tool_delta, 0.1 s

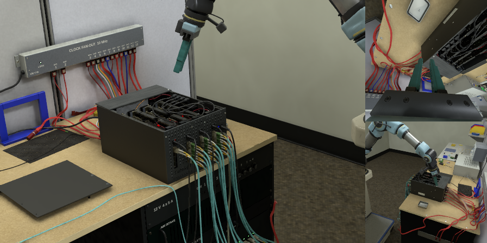R -42 517 1698, -36 93 -3, -24 -13 -96, 18. Camera 720, -2 37 93, 100 6 0

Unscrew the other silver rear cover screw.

R502508496491507557500
